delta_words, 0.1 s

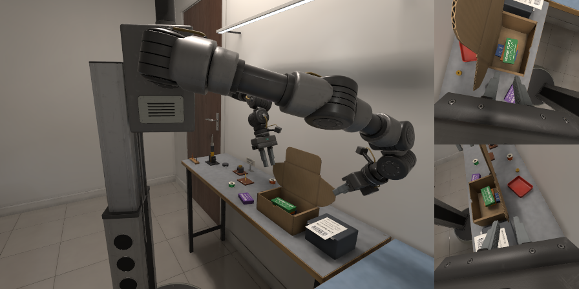R 429 357 715, -27 72 64, 92 0 39, 31. L 232 344 950, 22 91 -35, -86 1 -52, 30. Base. Camera 543, 0 26 97, 100 -1 0

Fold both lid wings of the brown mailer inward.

R right 0 L right 12 up 18 away 34 tipaway 2 cw 1 tipleft 2 close 2
